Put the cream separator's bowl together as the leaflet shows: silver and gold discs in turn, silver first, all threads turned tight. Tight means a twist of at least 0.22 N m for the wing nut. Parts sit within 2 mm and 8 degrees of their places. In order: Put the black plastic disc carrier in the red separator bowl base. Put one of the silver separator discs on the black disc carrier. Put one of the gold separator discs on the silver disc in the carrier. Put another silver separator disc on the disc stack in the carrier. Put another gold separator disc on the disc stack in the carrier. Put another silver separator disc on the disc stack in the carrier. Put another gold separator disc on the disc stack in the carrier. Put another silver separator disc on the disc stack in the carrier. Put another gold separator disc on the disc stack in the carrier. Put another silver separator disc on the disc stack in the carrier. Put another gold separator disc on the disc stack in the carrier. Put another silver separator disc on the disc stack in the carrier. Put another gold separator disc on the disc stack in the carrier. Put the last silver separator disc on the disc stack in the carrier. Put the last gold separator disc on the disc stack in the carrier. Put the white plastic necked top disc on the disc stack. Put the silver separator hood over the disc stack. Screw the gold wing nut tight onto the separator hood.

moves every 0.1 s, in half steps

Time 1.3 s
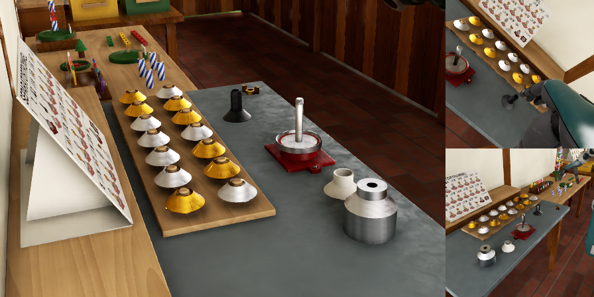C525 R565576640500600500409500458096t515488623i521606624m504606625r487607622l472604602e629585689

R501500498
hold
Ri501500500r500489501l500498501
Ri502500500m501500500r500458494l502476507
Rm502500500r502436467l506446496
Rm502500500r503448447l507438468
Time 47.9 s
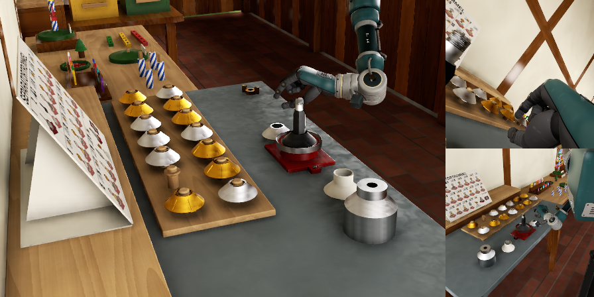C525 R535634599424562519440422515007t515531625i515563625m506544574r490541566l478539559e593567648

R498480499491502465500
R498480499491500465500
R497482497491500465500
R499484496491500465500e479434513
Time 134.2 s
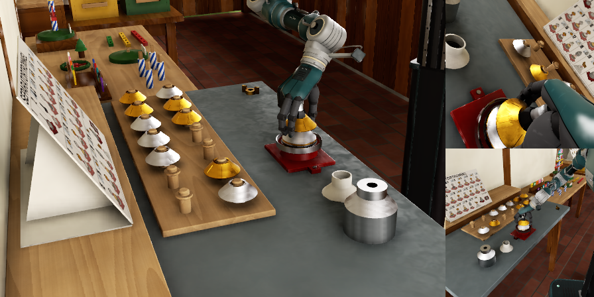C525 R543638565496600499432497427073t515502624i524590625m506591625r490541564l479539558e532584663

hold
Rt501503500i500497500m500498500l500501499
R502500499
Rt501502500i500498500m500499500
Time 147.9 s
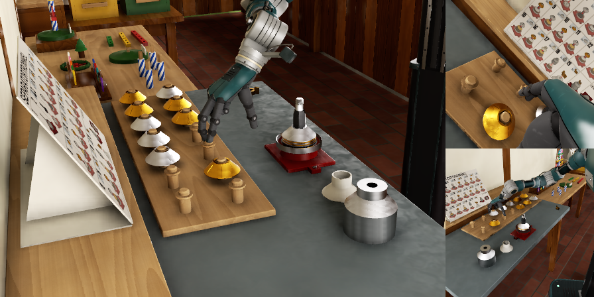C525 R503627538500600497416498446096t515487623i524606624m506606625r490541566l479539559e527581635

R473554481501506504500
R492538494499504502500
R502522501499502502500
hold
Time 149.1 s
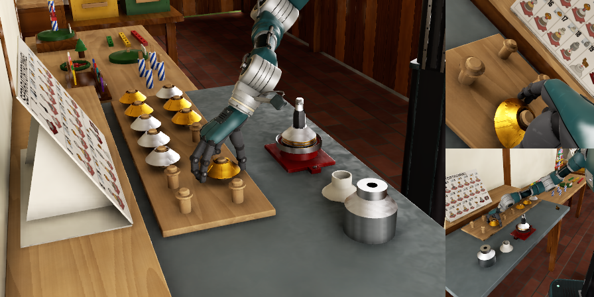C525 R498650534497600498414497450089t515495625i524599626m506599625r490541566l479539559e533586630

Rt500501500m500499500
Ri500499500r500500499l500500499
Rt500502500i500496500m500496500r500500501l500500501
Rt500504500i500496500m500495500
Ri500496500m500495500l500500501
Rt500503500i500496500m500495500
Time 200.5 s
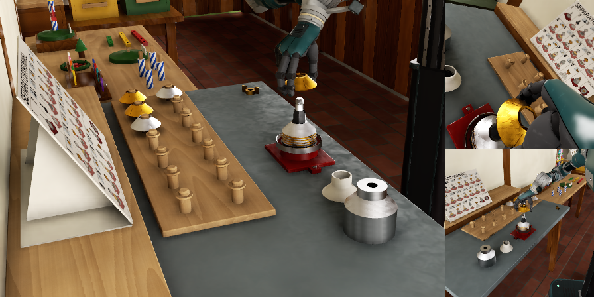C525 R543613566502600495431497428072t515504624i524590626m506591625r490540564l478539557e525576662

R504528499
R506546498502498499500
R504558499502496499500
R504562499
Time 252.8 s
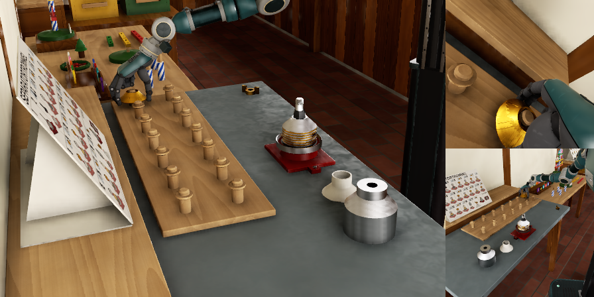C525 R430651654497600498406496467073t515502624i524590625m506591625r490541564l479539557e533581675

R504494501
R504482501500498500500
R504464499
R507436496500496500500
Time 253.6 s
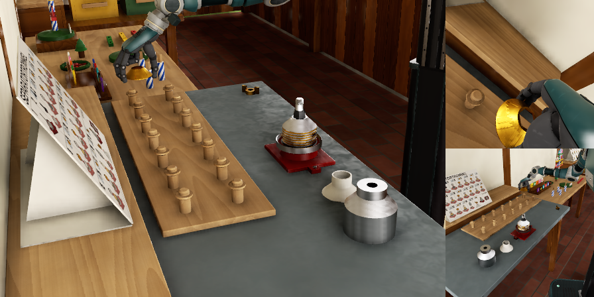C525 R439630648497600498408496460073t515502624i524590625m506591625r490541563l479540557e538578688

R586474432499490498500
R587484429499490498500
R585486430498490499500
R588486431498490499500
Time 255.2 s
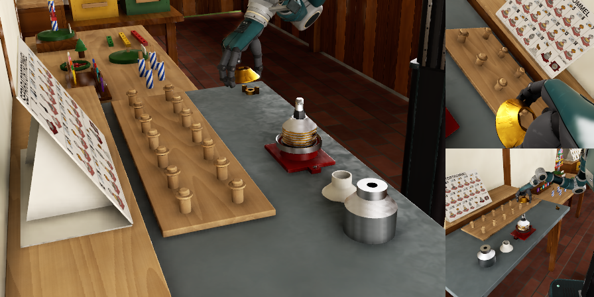C525 R513615589500600495423497436073t515502624i524590625m506591625r490541563l479540557e556595683

R588484431500490500500
R586486432500490500500
R586490434499492498500
R583494435499492498500
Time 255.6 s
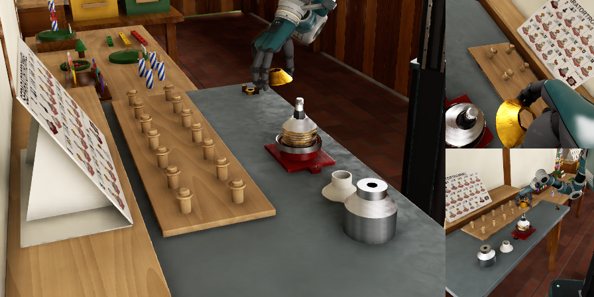C525 R532613575501600495427497431073t515502624i524590625m506591625r490541563l479540557e558601670

R578496441498492499500
R559496455498494501500
R537496472500496500500
R517498488
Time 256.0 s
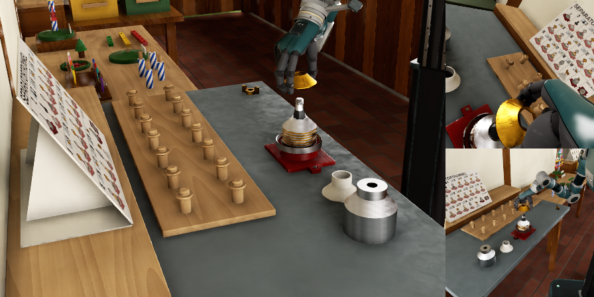C525 R542612566501600494430497429073t515502624i524590625m506591625r490541563l479540557e561605659

hold
hold
hold
hold
R502502499
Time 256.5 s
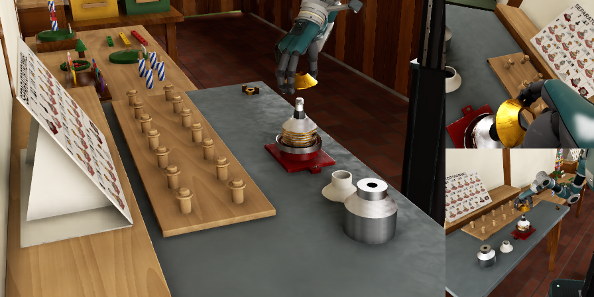C525 R542612566502600494430497428073t515502624i524590625m506591625r490541563l479540557e561605659

hold
hold
hold
R504512501501500502500
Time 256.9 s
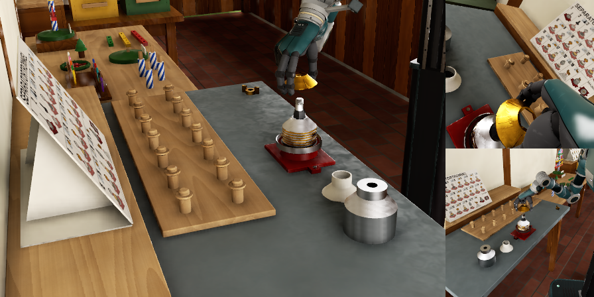C525 R542612566502600494430497428073t515502624i524590625m506591625r490541563l479540557e562605659

R504526499502500501500
R503542497507498502500
R505554496507498504500
R504562499
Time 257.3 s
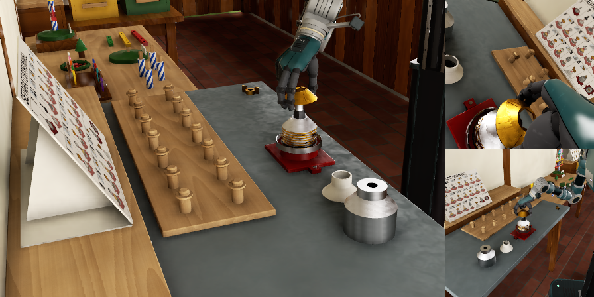C525 R542623566500600498431499428073t515502624i524590625m506591625r490541563l479540557e563606661

R504560501e511498522
R504546501
R502530501
R502520499
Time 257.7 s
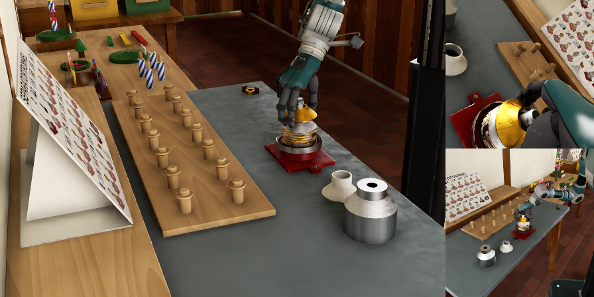C525 R542632566500600498431499428073t515502624i524590625m506591625r490541563l479540557e566606664

R502518499
R502518501
R502516501
R502508499
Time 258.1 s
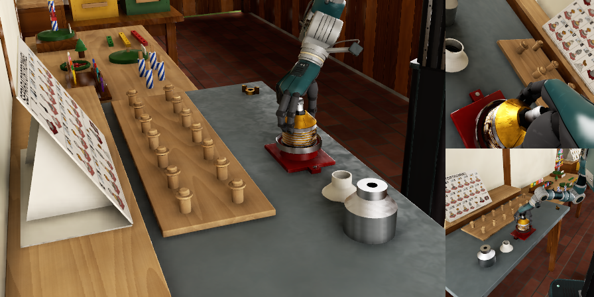C525 R542635566500600498431498428074t515501624i524590625m506590625r490541563l479540557e567606665

hold
R504502501
hold
Rt501502500i499499500
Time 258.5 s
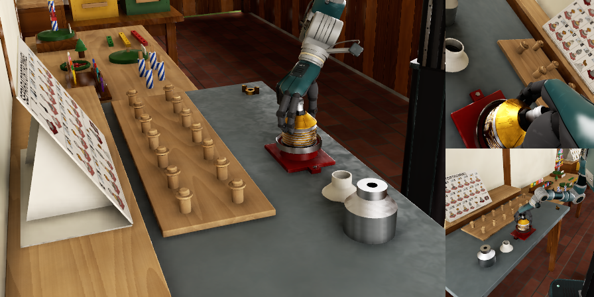C525 R542635566500600498431498428074t515501624i524590625m506591625r490541563l479540557e567606666

Rt500501500i500499500
Rt500499500i500501500m500501500
Rt500498500
R502500499t500498500i500502500m500502500
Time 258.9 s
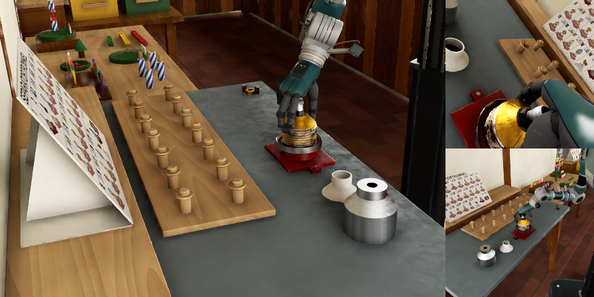C525 R543636566500600498431498428076t515500624i524591625m506592625r490541563l479540557e567606666

Rt500497500i500503500m500503500
Rt500495500i500507500m500506500
Rt500493500i500508500m500508500r500500501l500500501
Rt500495500i500507500r500500502l500500502
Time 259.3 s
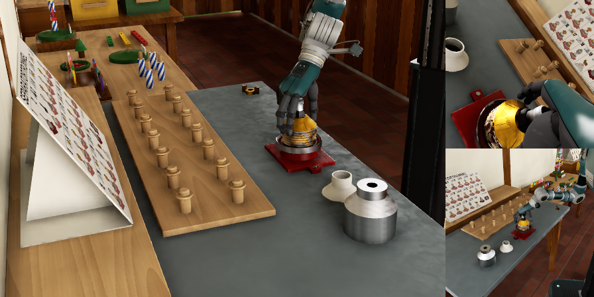C525 R542636566500600498431499428088t515494624i524598625m506597625r490541564l479540557e567606665

Rt500498500m500504500
hold
Rr500499501l500499501
R502496501
R502482501500498500500
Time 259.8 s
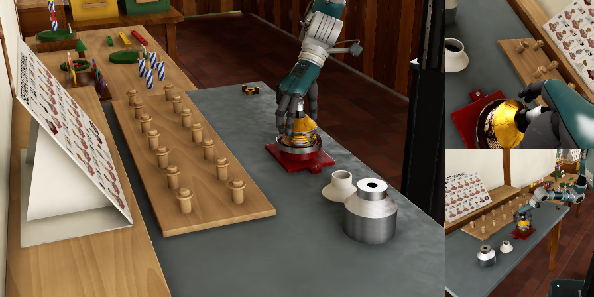C525 R543635566500600498431499428094t515492624i524601625m506601625r490540566l479539560e567606665

R502464499502496499500
R503436497502494499500
R505414490501492502500
R514416464501488502500
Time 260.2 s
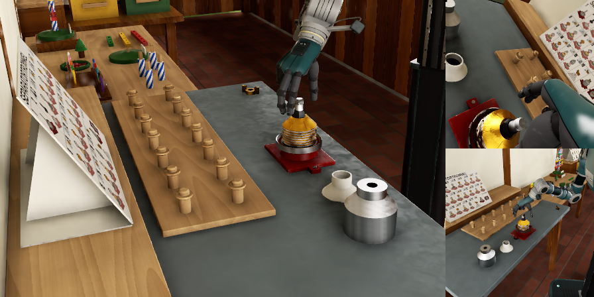C525 R543620564499600499435498424094t515492624i524601625m506601625r490540566l479539560e563605661

R526436435502486499500
R536468412502488499500
R540498400502488499500
R542524399500488500500e507498420
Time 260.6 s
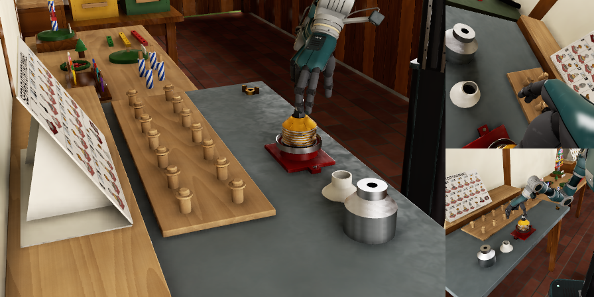C525 R550616545500600500443500418094t515492624i524601625m506601625r490540566l479539560e561606641

R540540404500488500500e495490437
R536552412500488500500e471478446
R532560415500490500500e472478448
R528568427498490501500e495488456
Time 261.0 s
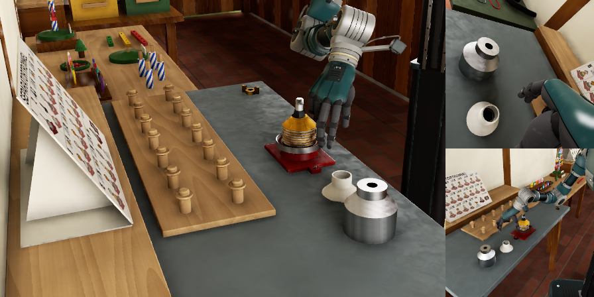C525 R557625527499600501449501414094t515492624i524601625m506601625r490540566l479539560e557602627

R526572442498490499500
R517560468498492499500
R509544487
R502524499500498500500
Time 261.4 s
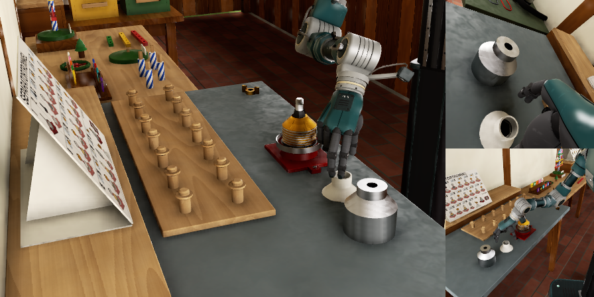C525 R561638519500600501454501411094t515492624i524601625m506601625r490540566l479539560e560602622

hold
hold
hold
R501520502498502501500t500503500i500496500m500497500
R499538504498504501500t500509500i500491500m500492500
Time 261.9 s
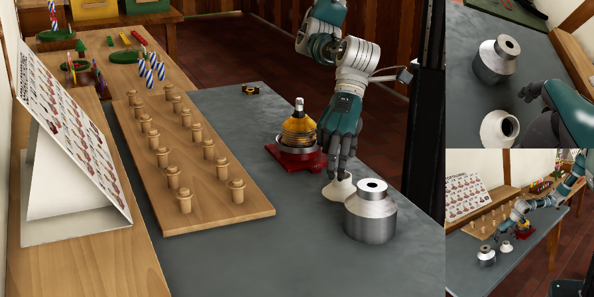C525 R560640519500600500454500411093t515493624i524600625m506601625r490540566l479539560e560603623

R499540504498504501500t500512500i500488500m500488500
R502528501498504501500t500511500i500488500m500488500
R502516501t500512500i500488500m500488500
Rt500512500i500488500m500488500
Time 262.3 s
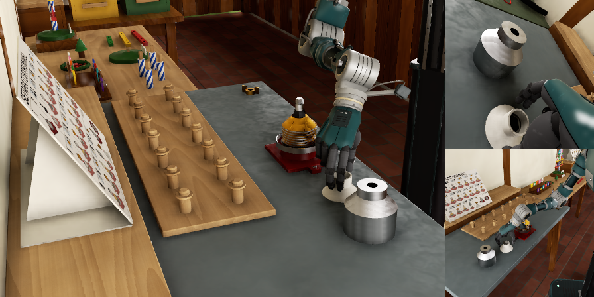C525 R560647519500600500452500412064t515507624i524585625m506587625r490540566l479539560e562604624

R502498499t500512500i500488500m500488500
Rt500510500i500488500m500488500
Rt500509500i500488500m500488500
Rt500509500i500489500m500488500
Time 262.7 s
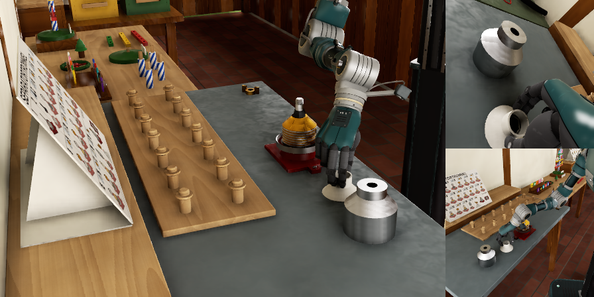C525 R560647519500600500452500412037t515519625i524571625m506572625r490540566l479539560e562604624

Rt500499500i499500500m500498500
Rt500504499i499499499m500500499r500500499l500500499
Rt501507498m500500498r500500497l501500497
Rt501509499i500496500m500497499
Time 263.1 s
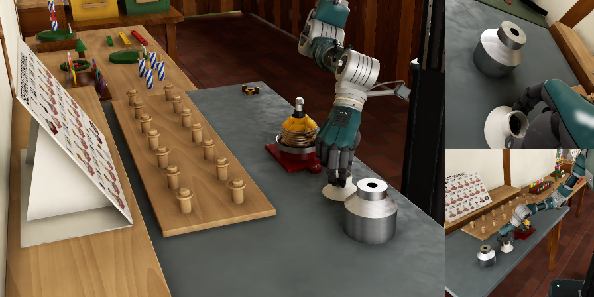C525 R560647519500600500452500412036t515519624i524570625m506571625r490540565l479539559e562604624

Rt501507499m500496499r500500497
R502496501t500506499i500495499r500500497l500500498
R502486501500502500500l500500498
R501470502500504500500i499496499r500501498l500501498
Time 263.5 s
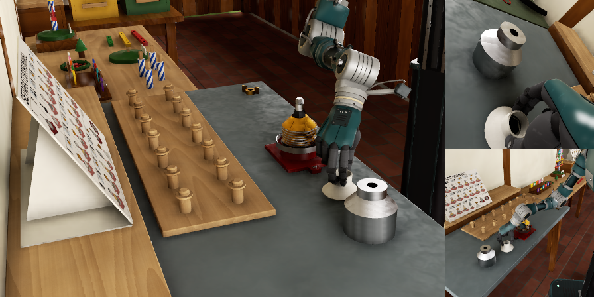C525 R560646519500600500451500413035t515519624i524569625m507570625r491540561l479539556e562604624

R500444506500504500500
R496424516500506500500
R490416535500508500500t501507499r499501498l500501499e476492511
R482416551500510500500e461488522
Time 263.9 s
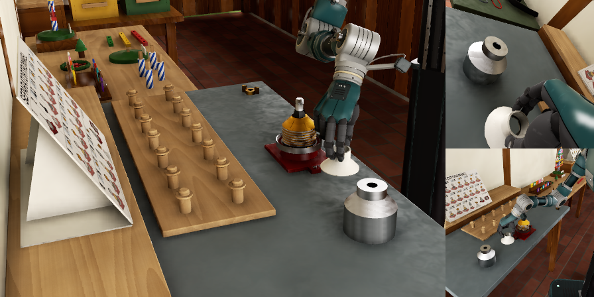C525 R559631523500600499447499415035t515519624i524569626m506570625r490541560l479540554e559603626

R479420563500512500500e459488529
R479426567502510499500
R477430570502510501500
R475436575501510502500e462484541
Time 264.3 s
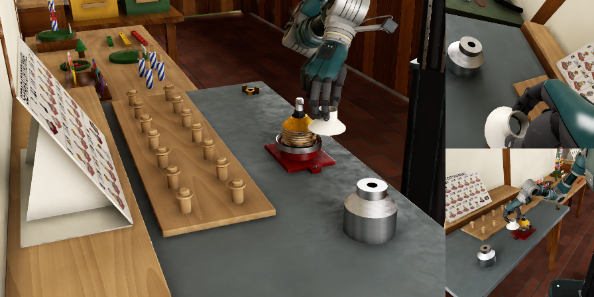C525 R554617536500600499442499419035t515519624i524569626m506570625r490541559l478541554e552601633

R471452582500510500500e461484558
R469468589502510499500e472488571
R471484588502508499500
R473494582500508500500
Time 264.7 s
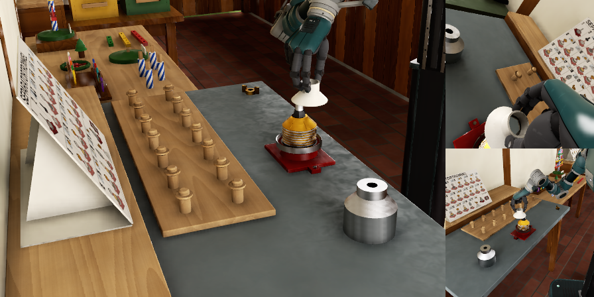C525 R546607556500600499435499424035t515519624i524569626m506570625r490541559l478541554e546598648

R481500560
R488500537502504499500
R496500516
hold
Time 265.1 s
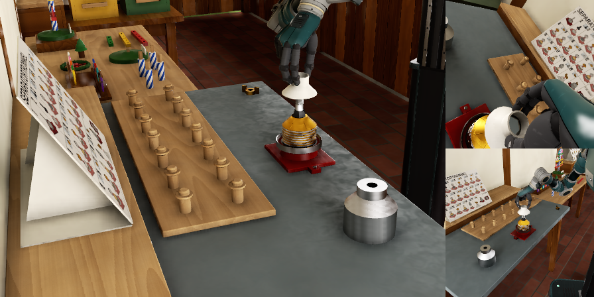C525 R542608566500600499433500426035t515519624i524569626m506570625r490541559l478541554e545597658

hold
hold
R502512499499502502500
R501530498499504502500
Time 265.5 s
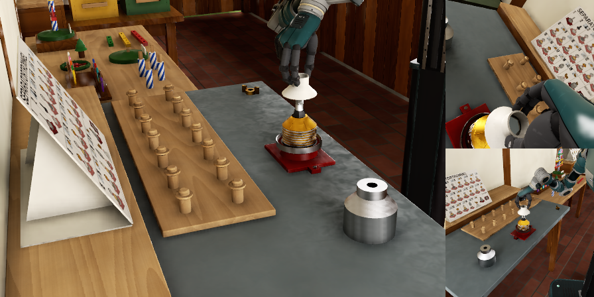C525 R542609566500600499432499426035t515519624i524569626m506570625r490541559l478541554e545597658

R503550497498504501500
R503560497498504501500
R502552499
R502536499
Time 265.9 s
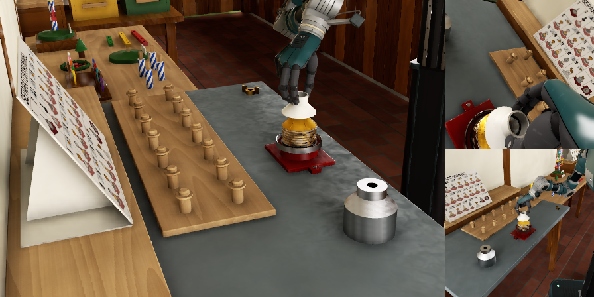C525 R542620565499600499430499428035t515519624i524569626m506570625r490541559l478541554e549599662

R504526501
R504520501
R502518501
R502516499
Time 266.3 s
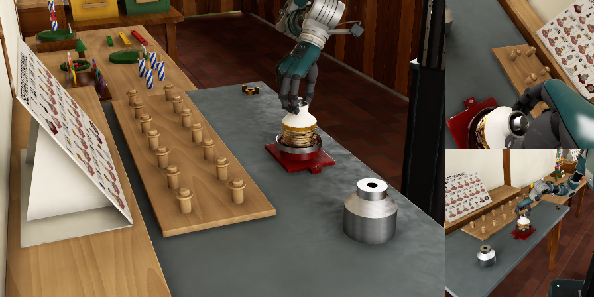C525 R542625565499600498430499428035t515519624i524569626m506570625r490541559l478541554e551599664

R502510499
hold
hold
Rt500503500i500498500m500498500
Rt499500500i500499500m500499500
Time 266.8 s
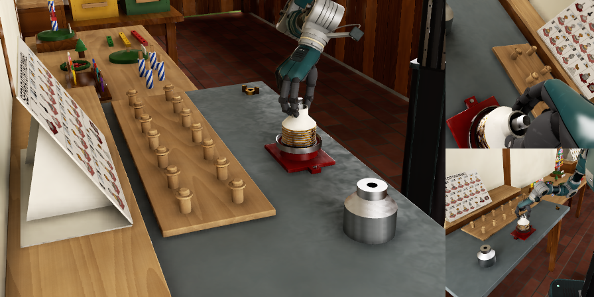C525 R542626565499600498430498428035t515519624i524569626m507570626r490541559l478541554e551599664

Rt500499500i500501500m500501500
Rt500499500i500502500m500502500
Rt500498500i500503500m500503500
Rt500497500i500503500m500503500
Rt500492500i500511500m500509500r500500502l500500502
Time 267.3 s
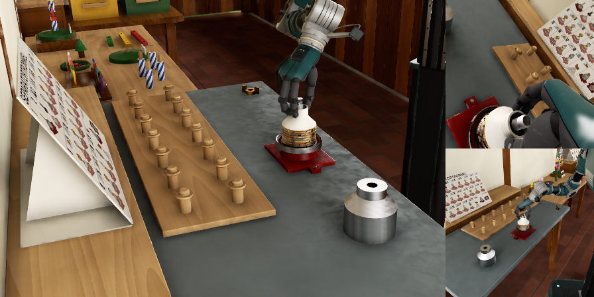C525 R542626565499600498430498428041t515517624i524572626m507573626r490541559l478541554e551599664

Rt500488500i500515500m500514500l500499504
Rt501484500i500518500m500517500
Rt501483500i500518500m500518500r500500502l501499503
Ri500513500m500514500r500500502l501499502
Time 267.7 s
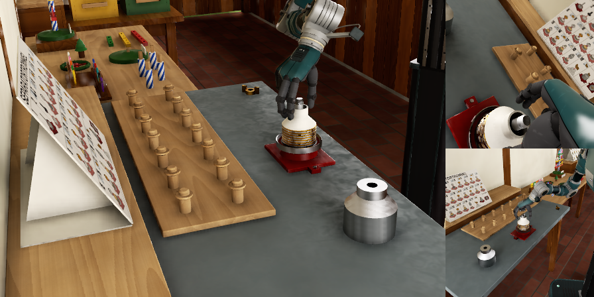C525 R542626565499600498430498428076t515500625i524592626m507591626r490541561l478540557e551599664

Ri500507499r500500502l500500502
Rr500500502l500500501
Rr500500502
R502490499t500501500r500500502
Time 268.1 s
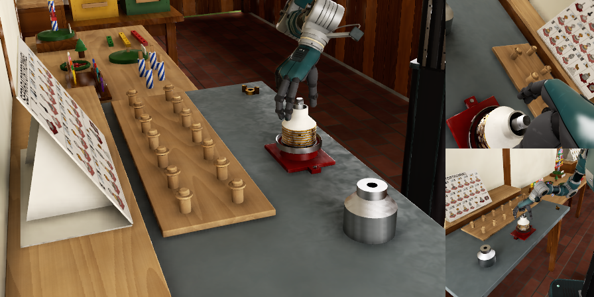C525 R542626565499600498430498428090t515494625i524598625m507599626r490541564l478539559e551599664

R502478499500498500500
R507458488500496500500r500499501e480494481
R512440469500494500500r500499501
R520444442502490499500
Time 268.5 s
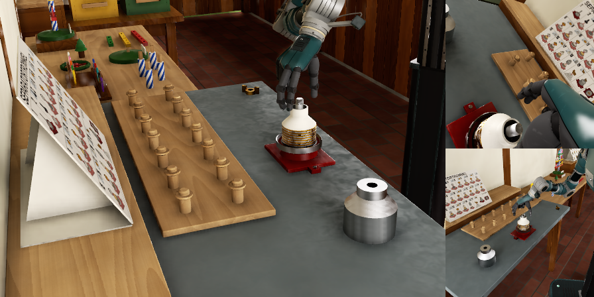C525 R543618562500600498432498426089t516495625i524599625m507599626r490540566l478539559e548599659

R528472414502488499500
R532494400500488500500
R534500398500490500500
R532502398500490500500
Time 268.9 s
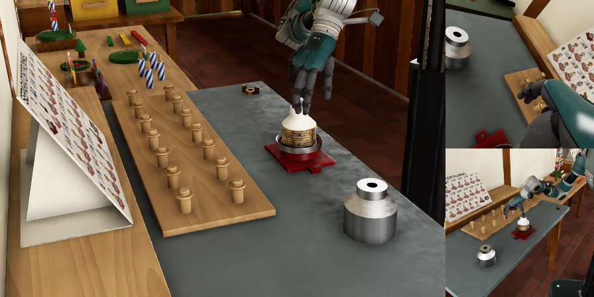C525 R549614542500600499439500421089t516495625i524599625m507599626r490540566l478539559e550600637

R531502396500490500500
R533504396498490501500
R534504398498490501500e515478414
R532504398500490500500
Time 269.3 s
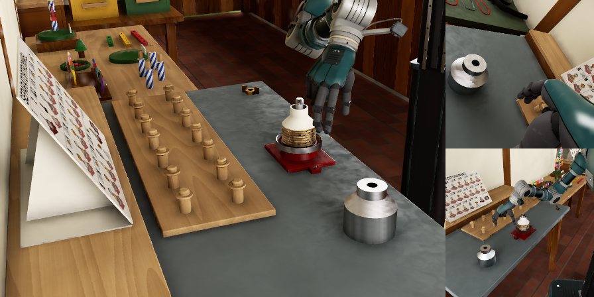C525 R556615519500600500445500416089t516495625i524599625m507599626r490540566l478539559e554597617

R531502396500490500500
R533502396498490501500
R534502398498492501500e506446417
R529510403498492501500e487430422
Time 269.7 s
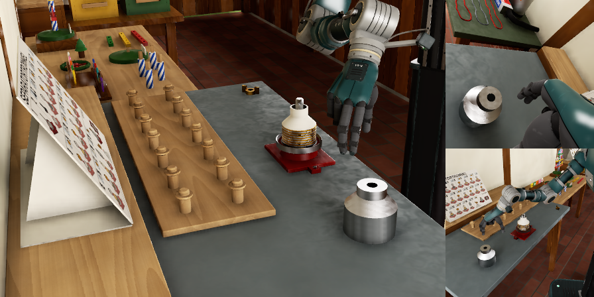C525 R562616499500600500451500413089t516495625i524599625m507599626r490540566l478539559e558588598

R522524414498490501500e487428431
R515534439498492499500e493444450
R506534473498496499500e492468475
R503526495e492486494
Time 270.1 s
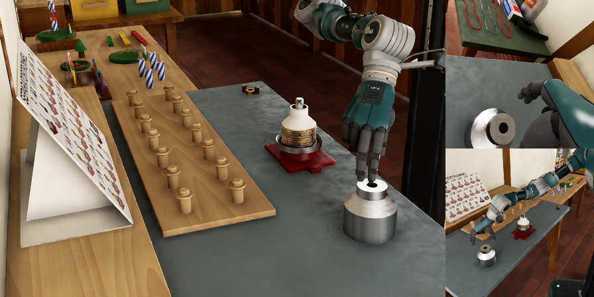C525 R567621483500600500457500410089t516495625i524599625m507599626r490540566l478539559e556576587

hold
R501502502500498500500
R501500502500498500500
hold
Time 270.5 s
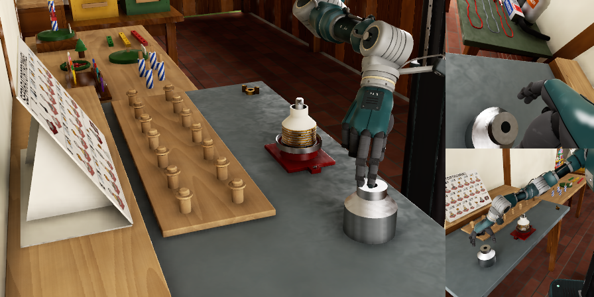C525 R567624483500600500458500409089t516495625i524599625m507599626r490540566l478539559e555576587

R503512503t499505500i500494500m500496500
R506534505t499511500i500488500m500490500e499500498
R507544504t500511500i500488500m500489500e495494497
R502538501t500510500i500488500m500489500e494490495
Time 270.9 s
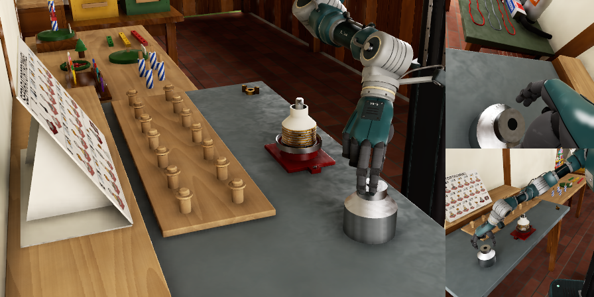C525 R568630483500600500458500409071t515504625i524588625m507591626r490540566l478539559e555576587

R501524502t500510500i500488500m500488500e496488495
Rt500510500i500488500m500488500e494488495
Rt500510500i500489500m500487500
Rt500509500i499501500m500494500e494488495
